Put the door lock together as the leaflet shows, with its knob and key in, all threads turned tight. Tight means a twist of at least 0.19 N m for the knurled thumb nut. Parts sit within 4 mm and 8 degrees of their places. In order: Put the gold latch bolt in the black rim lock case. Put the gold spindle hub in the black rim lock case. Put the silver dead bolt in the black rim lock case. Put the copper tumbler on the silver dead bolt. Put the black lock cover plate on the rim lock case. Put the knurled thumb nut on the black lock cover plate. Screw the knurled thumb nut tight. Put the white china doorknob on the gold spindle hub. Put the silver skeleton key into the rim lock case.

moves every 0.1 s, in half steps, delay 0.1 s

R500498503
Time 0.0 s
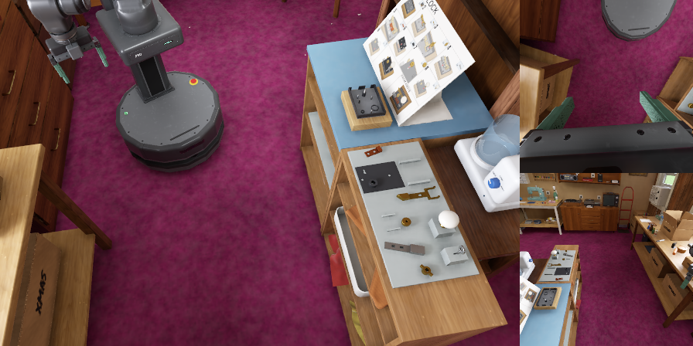C557 R366695474500600500585500552110e379588551

B502500500
B506500500
B513500500
B519499500
B526499500
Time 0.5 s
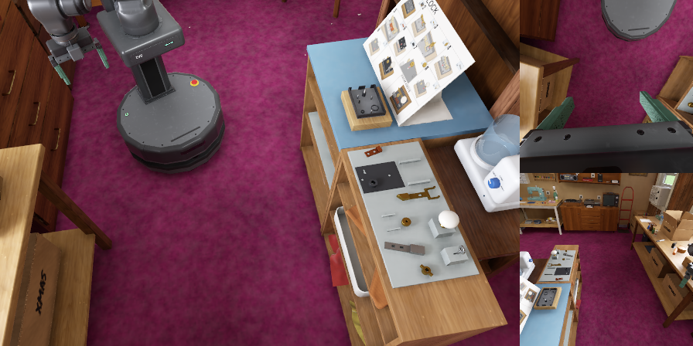C557 R367695471500600500585500552110e380588549

R501500498 B532499500
B538499501
B543499501
B548499500
B552499500
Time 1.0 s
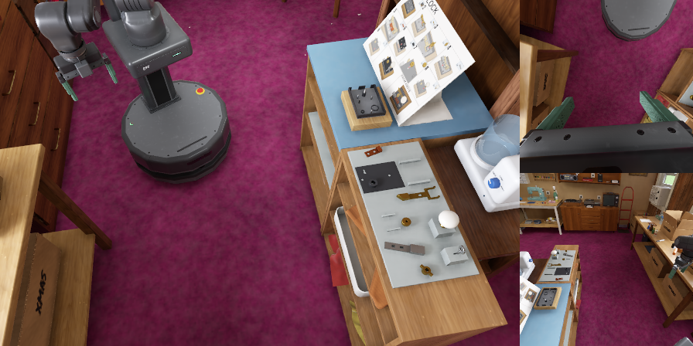C557 R377695453500600500585500552110e389588533

B557499500
R502500501 B561499501
B564499501
B567498501
B570498500
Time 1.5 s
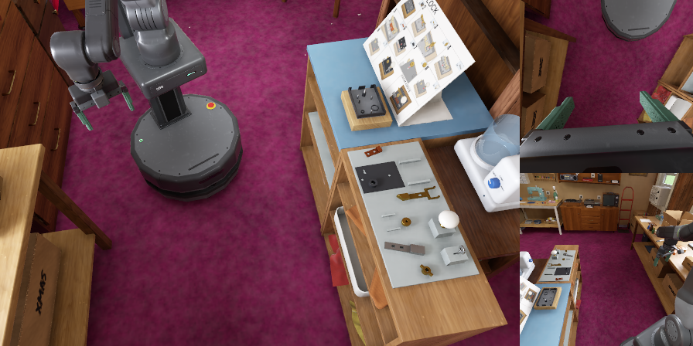C557 R394695425500600500585500552110e405588506

B572498500
B572498500
B573498501
B573499501
B573499501
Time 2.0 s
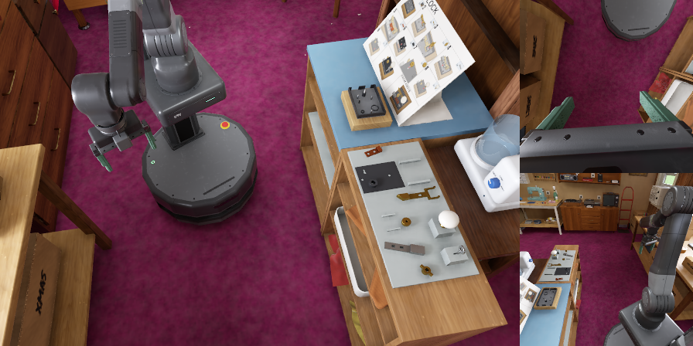C557 R414695391500600500585500552110e424588473

B572498500
B570498500
B568499501
B565499501
B562498500
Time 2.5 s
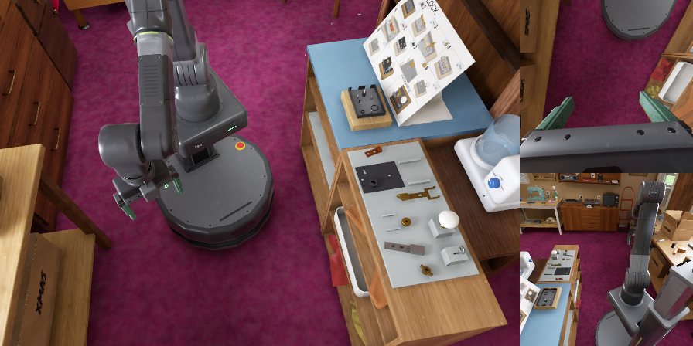C557 R434695358500600500585500553110e444588439

B558498500
B554499501
B550499501
B545499500
B539499500
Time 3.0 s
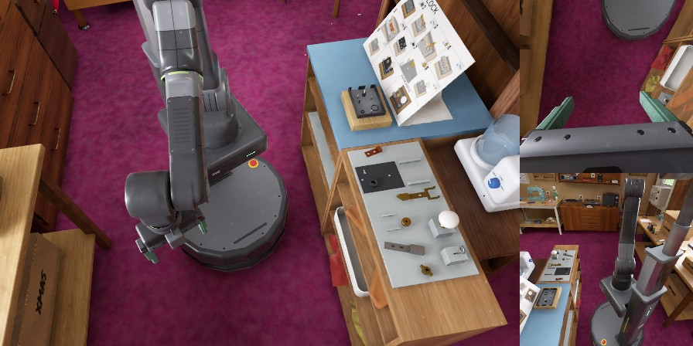C557 R449695333500600500585500553110e460588413

B533499500
B527499500
B521500500
B515500500
B509500500
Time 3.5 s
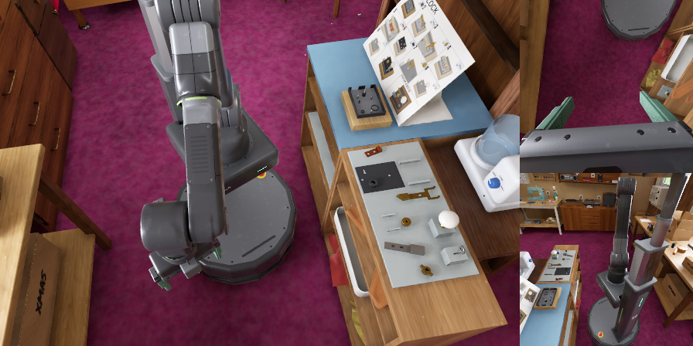C557 R457695319500600500585500553110e469588398

hold
hold
hold
hold
R516504509500496500460
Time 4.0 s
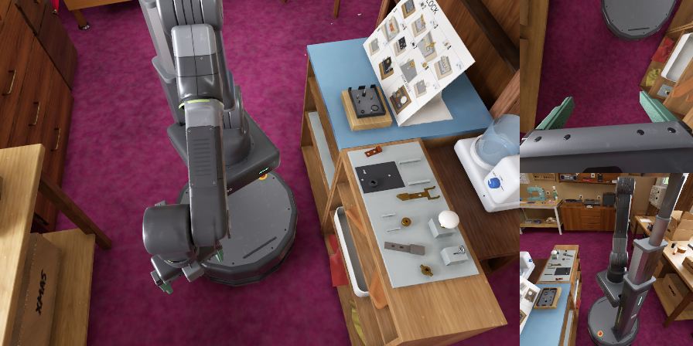C557 R457695318500600500585500553110e470588396

R537506519500492500460
R563508531500488500460
R584512541500484500500
R595512546500482500460
R598510545500482500460
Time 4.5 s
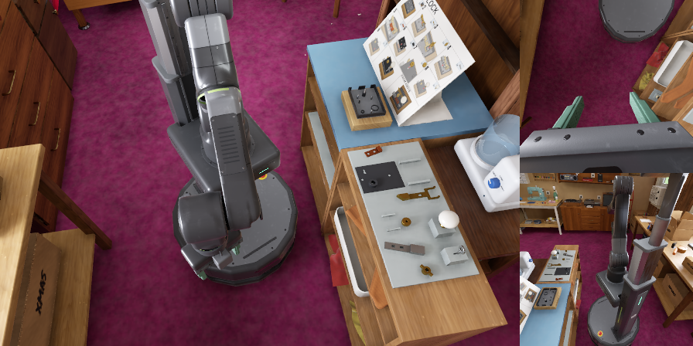C557 R472698325500600500579500561065e473587401

R598510545500480500475
R598512545500480497500
R597512547500480497500
R597512547501480498500
R598512545501482498500
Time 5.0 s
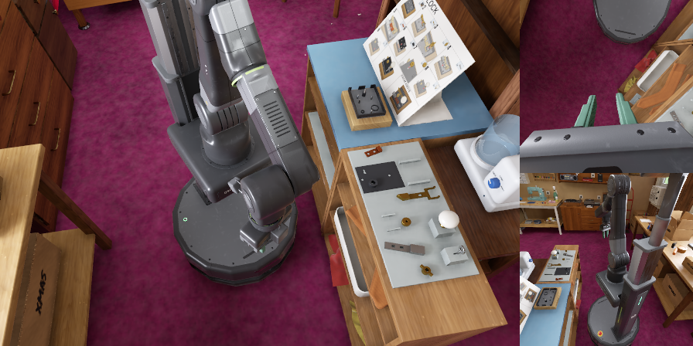C557 R499701338499600500566501575032e479585408

R598514545501482498500
R597514544501480498500
R597514544500480497500
R598516545498480499500
R598516545500480500500
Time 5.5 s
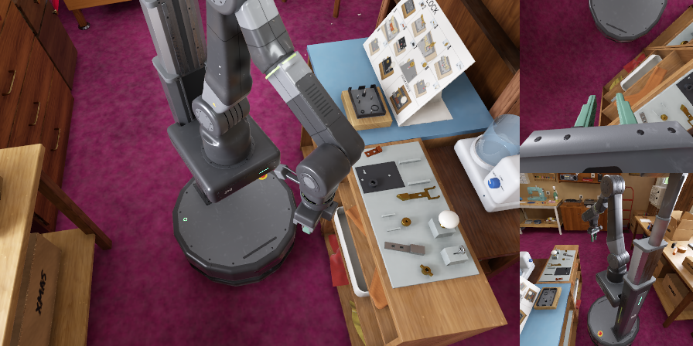C557 R525705350500600500552500586032e487586410

R598518543501482498500
R598518543501482498500
R597518544501480498500
R597520544501480498500
R595522543500480497500
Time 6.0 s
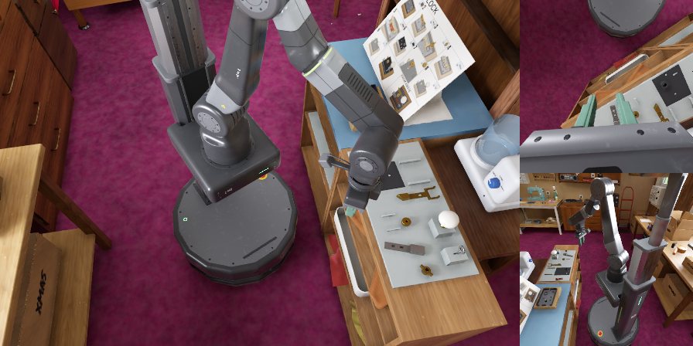C557 R551710362499600500535500594032e500589410

R597522544500480497500
R595524543501482498500
R595526543501482498500
R594530541501480498500
R592532543501480498500
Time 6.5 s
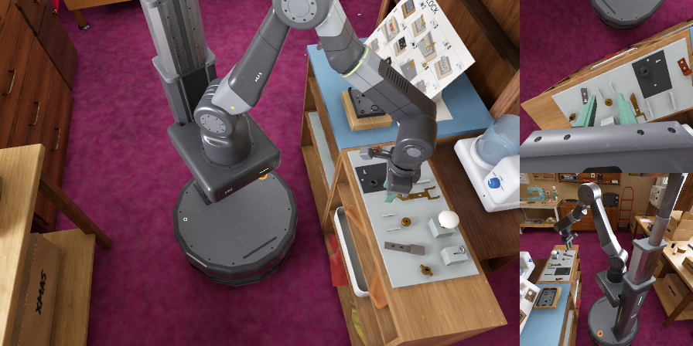C557 R578717374499600500518500598032e517596412

R591536542501480498500
R589538540498482499500
R586546538498482499500
R581552538501480498500
R566560531501482498500
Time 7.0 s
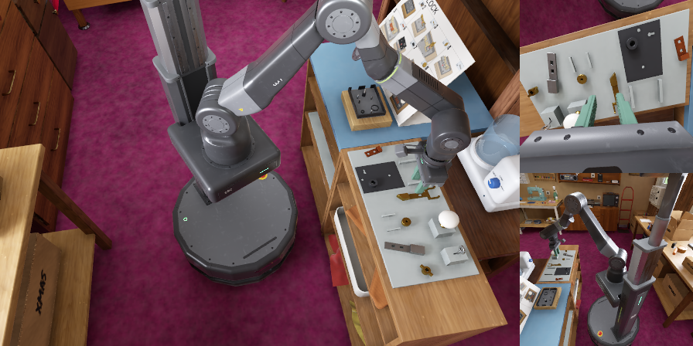C557 R602728386499600500500500600032e536608415

R551564523500484497500
R529554512500488497500
R510536506501492498500
R500516503
R500504500
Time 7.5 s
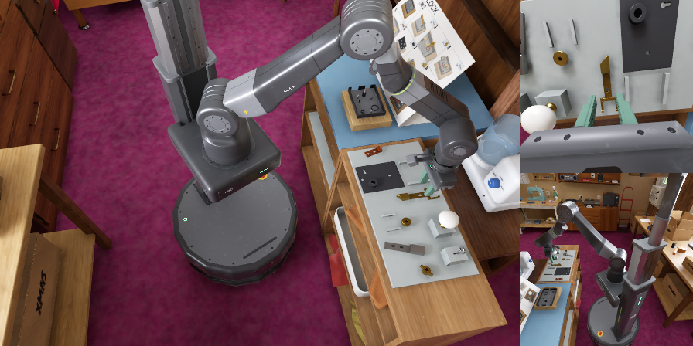C557 R612742390499600500488499599032e549620417

hold
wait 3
R496496502
hold
hold
R497498500
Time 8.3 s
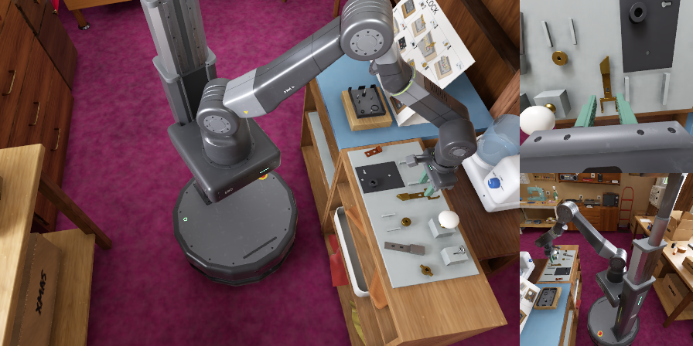C557 R612742390500600500489499599032e549620417

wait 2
R499508502
R500522503498498499500
R502536504
R500540503500498500500
R499534502500498500500
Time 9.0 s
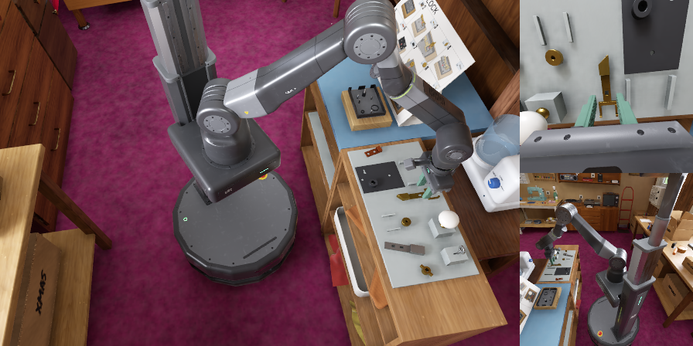C557 R612748391500600500487500599032e551623417

R497526500
R499518502
R497512500
hold
R497500500
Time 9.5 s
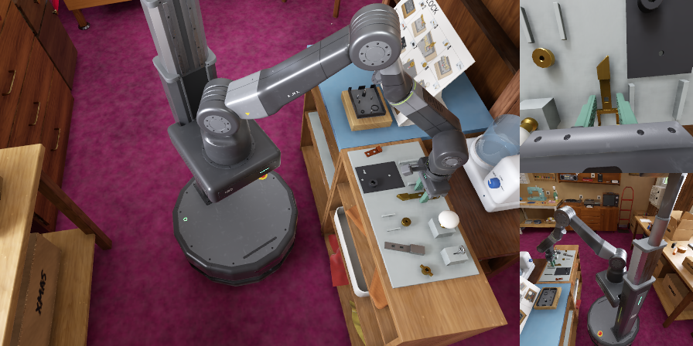C557 R612754391500600500487500599032e555627416

R499498502500500500468
hold
hold
hold
hold
hold
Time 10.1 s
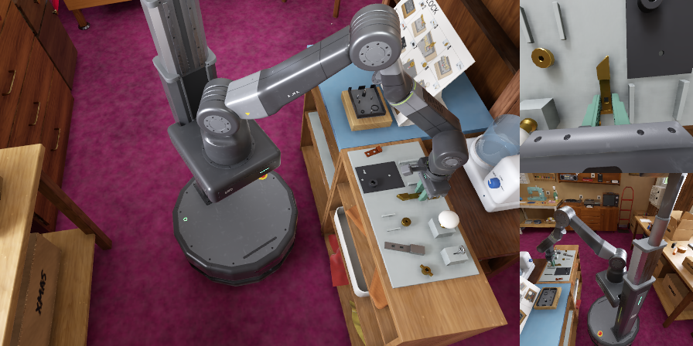C557 R612754391500600500487500599016e555627416

R497496500
R497484500
R497468500
R497462500
R499464502
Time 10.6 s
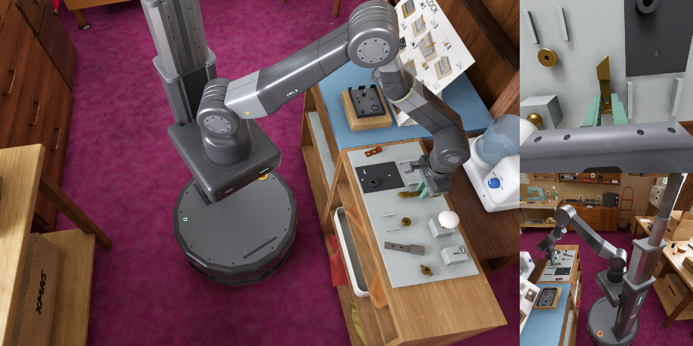C557 R612750391500600500487500599015e553625417

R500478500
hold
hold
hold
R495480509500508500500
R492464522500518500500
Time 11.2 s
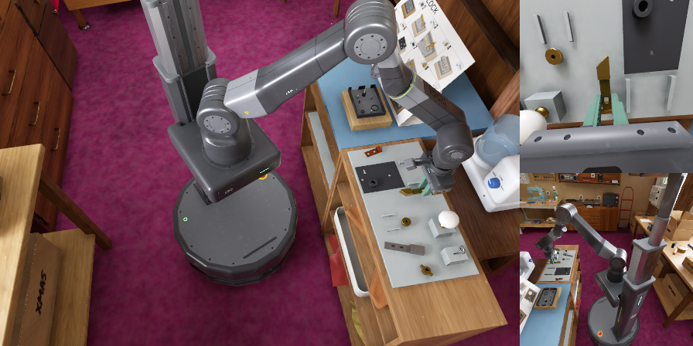C557 R612747391500600500487500599015e551623417

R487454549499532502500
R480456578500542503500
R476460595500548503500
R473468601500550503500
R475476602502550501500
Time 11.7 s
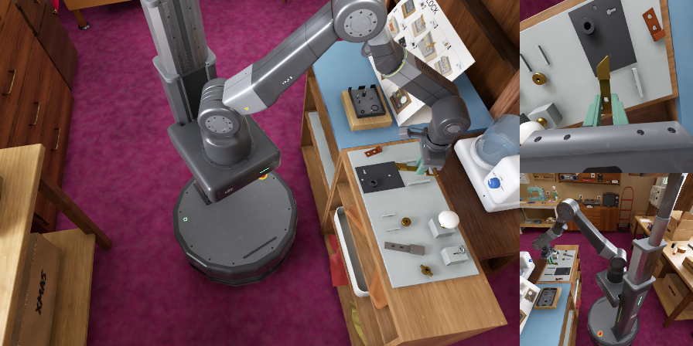C557 R609737406499600500518501598015e545614426

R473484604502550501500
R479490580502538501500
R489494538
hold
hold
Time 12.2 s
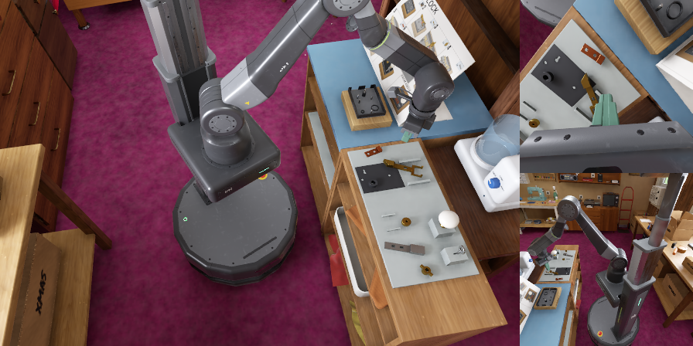C557 R603733428498600501552501586000e539609437

R494504492500496500534
R486510483500492500500
R478520468500484500500
R473530458499478502500
R476538463499478502500
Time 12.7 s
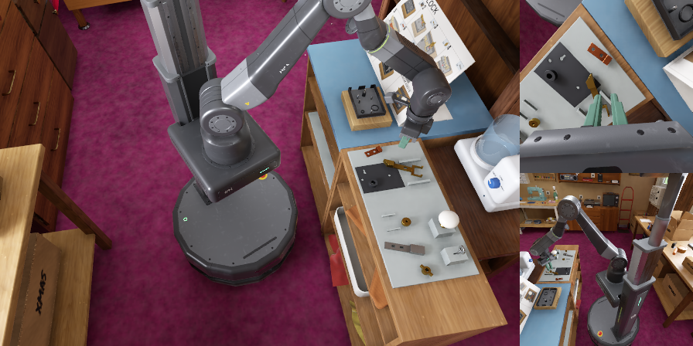C557 R601735424497600501546501589025e539609435

R484540473500480500500
R489532485500486500500
R492522493500492500500
R497510497500496500500
hold
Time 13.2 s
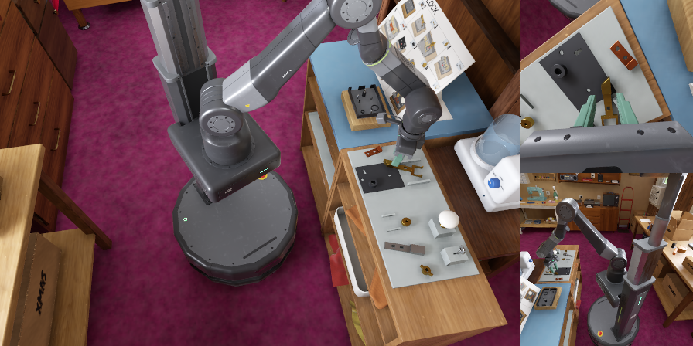C557 R597745418496600500531501595034e543613432

hold
R499498502
hold
hold
R500504500
R500510500
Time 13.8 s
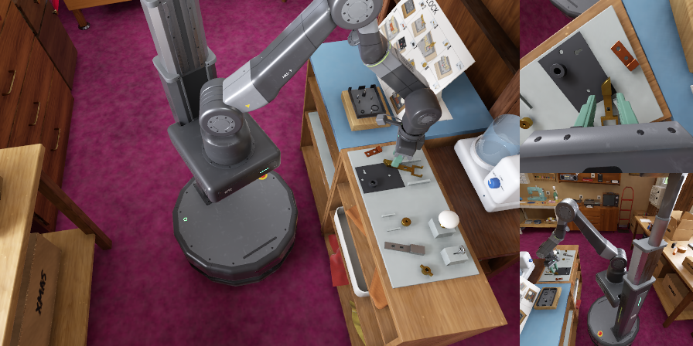C557 R597745418496600500531501595034e544613432

R499518502
R499522502
R499524502
R497522500498500499500
R497516500
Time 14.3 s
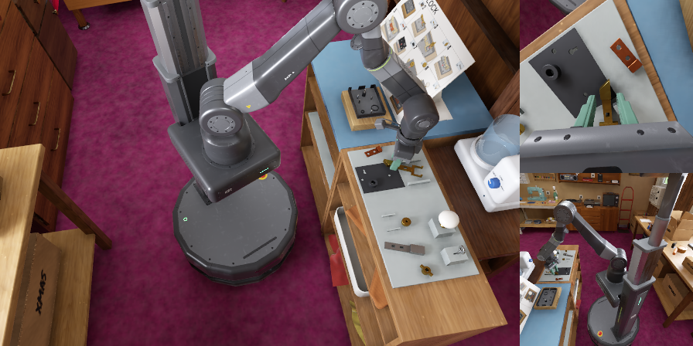C557 R597751418496600500531501595034e547617433

R498510499
R498506499
hold
hold
R497498500500500500466
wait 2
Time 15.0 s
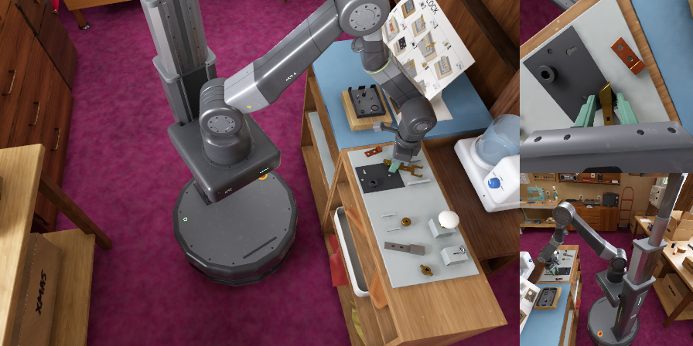C557 R597753418496600499531502595034e548618433

hold
hold
hold
R500496500
R500484500
R497470500
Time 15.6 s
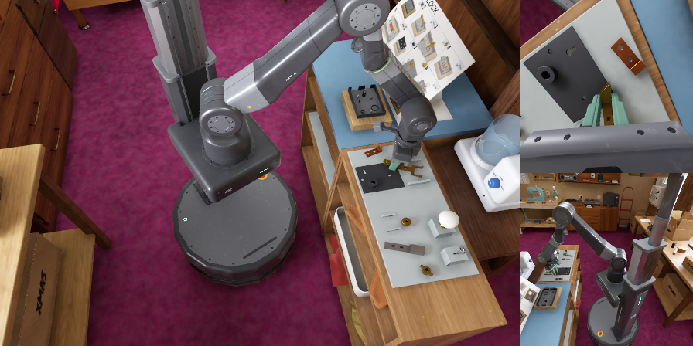C557 R597753418496600499531502595017e548618433

R497462500
R497464500
R500478500
hold
hold
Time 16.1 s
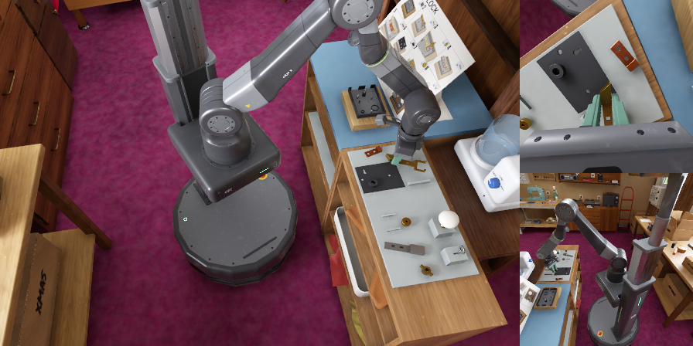C557 R597745418497600499531502595017e544614433

hold
R496484505500506500500
R497470513500512500500
R495458536500522500500
R493456560500530497500
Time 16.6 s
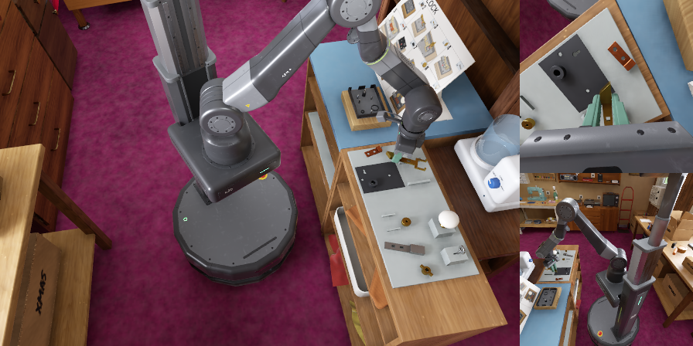C557 R597743419496600499535502594017e542612433

R490460576500534497500
R489468583501536498500
R492478586500536500500
R491482587500536500500
R491486587501536498500
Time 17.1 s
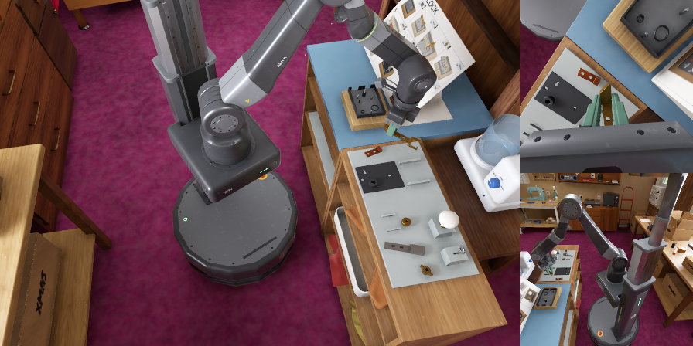C557 R595734439497600500562502578017e534606443

R489488586501536498500
R491492587501536498500
R491494587500536497500
R491498587498536499500
R491500587500536500500
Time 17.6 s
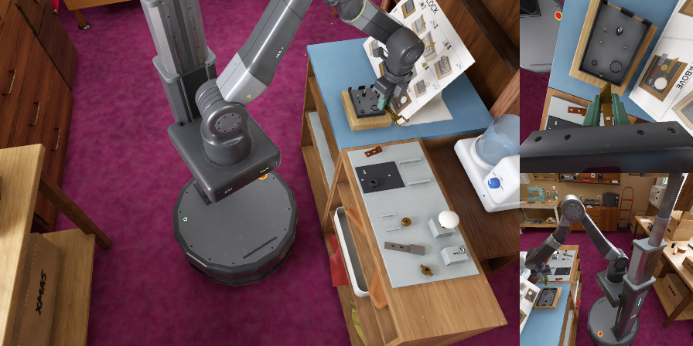C557 R592731463499600500585501553017e530605455

R490502584501536498500
R490504584501534498500
R490512579500532500500
R492516567498530499500
R495518546500522497500
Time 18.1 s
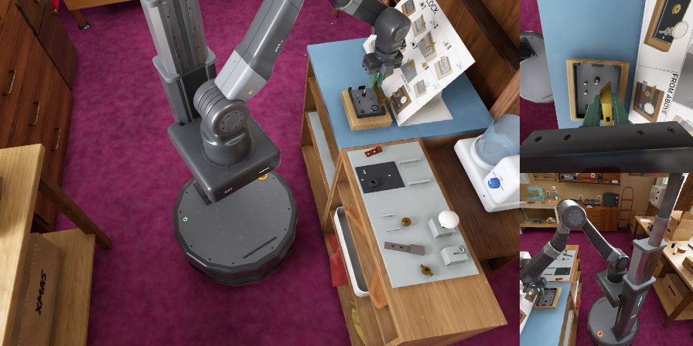C557 R590733486499600500597501522017e528608467

R497516524501514498500
R499510507
hold
hold
R498498499
